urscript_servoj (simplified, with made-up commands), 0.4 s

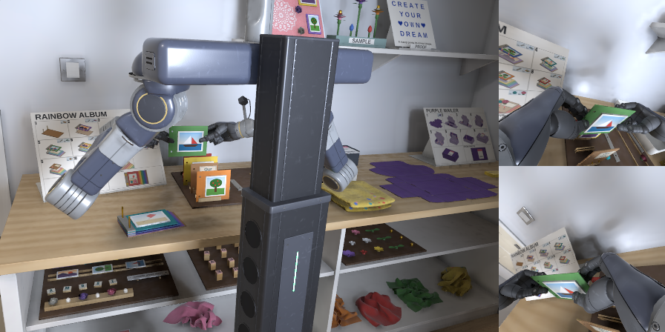R joints 76 37 -85 110 65 -42 49, 507 -104 198, 17 89 -42, 98 -19 0, 16, tips 15 30 124, 24 61 126, 6 62 125, -10 42 58, -22 41 53. L joints 51 43 -76 96 81 -40 34, 522 7 199, -9 -91 -41, -99 12 -4, 0, tips 15 -42 124, 24 -54 125, 7 -54 125, -10 -43 56, -22 -42 51. Torso joints 582. Base. Camera -763 532 556, 79 -53 -30, -54 -84 6
right: servoj([1.3325, 0.6428, -1.4762, 1.9161, 1.1287, -0.7364, 0.8478])
right: rq_move(211)
right: set_thumb([0.015, 0.030, 0.124])
right: set_index([0.024, 0.061, 0.126])
right: set_middle([0.006, 0.062, 0.125])
right: set_ring([-0.010, 0.042, 0.058])
right: set_little([-0.022, 0.041, 0.053])
left: servoj([0.8948, 0.7533, -1.3210, 1.6716, 1.4175, -0.6923, 0.5924])
left: rq_move(255)
left: set_thumb([0.015, -0.042, 0.124])
left: set_index([0.024, -0.054, 0.125])
left: set_middle([0.007, -0.054, 0.125])
left: set_ring([-0.010, -0.043, 0.056])
left: set_little([-0.022, -0.042, 0.051])
set_torso([0.582])
set_base([0.000, 0.000, 0.0000])

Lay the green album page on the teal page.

right: servoj([1.3409, 0.6544, -1.4764, 1.9190, 1.1440, -0.7377, 0.8451])
right: rq_move(198)
right: set_thumb([0.015, 0.029, 0.124])
right: set_index([0.023, 0.065, 0.126])
right: set_middle([0.006, 0.064, 0.125])
right: set_ring([-0.010, 0.040, 0.064])
right: set_little([-0.021, 0.040, 0.057])
left: set_thumb([0.017, -0.060, 0.116])
left: set_index([0.022, -0.044, 0.122])
left: set_middle([0.006, -0.045, 0.121])
